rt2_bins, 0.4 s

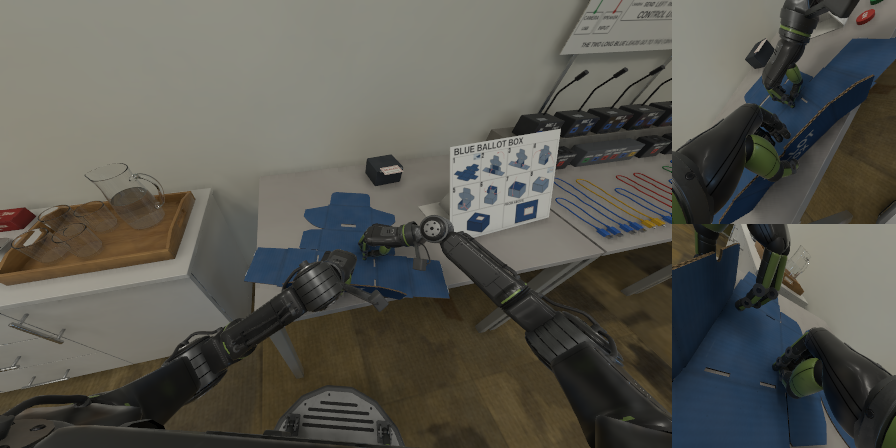R 511 -64 15, 9 27 -96, 26 92 28, 0, tips 14 47 116, 24 48 125, 4 48 123, -12 51 122, -28 53 110. L 396 0 56, 11 -1 -99, -95 28 -11, 34, tips 15 -17 124, 21 -66 125, 4 -68 125, -12 -66 122, -28 -71 109. Base. Head 3 46. Camera 99 4 573, 69 4 -72, 6 -100 0

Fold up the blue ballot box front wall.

0 128 128 128 128 128 128 255 128 128 128 128 128 128 128 128 128 128 128 128 128 128 128 129 128 128 128 128 128 181 128 128 128 128 133 128 128 132 128 128 133 128 128 133 128 128 128 128 128 128
